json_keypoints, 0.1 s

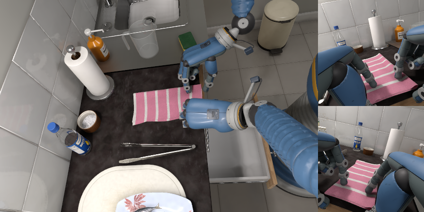R 674 -54 927, 27 37 -89, 96 -1 29, 40, tips 21 14 197, 37 90 200, 11 70 119, -18 65 107. L 675 63 927, 27 -38 -89, -96 1 -29, 40, tips 21 -14 197, 37 -89 199, 11 -70 119, -18 -65 106. Camera 645 490 1774, 18 -48 -86, -98 0 -20
{"right": {"points": [640.9, -99.4, 1033.4, 645.1, -54.2, 918.3, 702.2, -54.6, 935.8], "thumb": [21.4, 14.4, 197.3], "index": [36.9, 89.7, 200.1], "middle": [10.7, 70.3, 119.4], "ring": [-18.4, 64.7, 106.8]}, "left": {"points": [643.3, 108.4, 1033.1, 646.6, 63.5, 918.0, 703.7, 62.8, 935.3], "thumb": [21.2, -14.3, 197.5], "index": [37.0, -89.4, 199.5], "middle": [11.1, -70.4, 119.2], "ring": [-18.3, -64.5, 106.4]}}

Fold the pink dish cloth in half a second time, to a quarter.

{"right": {"points": [640.7, -99.5, 1032.4, 646.0, -54.3, 917.8, 700.0, -54.7, 934.0], "thumb": [24.0, 20.7, 197.8], "index": [33.4, 88.7, 200.1], "middle": [10.6, 70.1, 119.4], "ring": [-18.4, 64.7, 106.9]}, "left": {"points": [642.5, 108.0, 1031.5, 647.3, 63.2, 916.7, 701.4, 62.6, 933.2], "thumb": [23.8, -20.7, 198.0], "index": [33.5, -88.9, 200.0], "middle": [11.0, -70.3, 119.3], "ring": [-18.3, -64.5, 106.5]}}
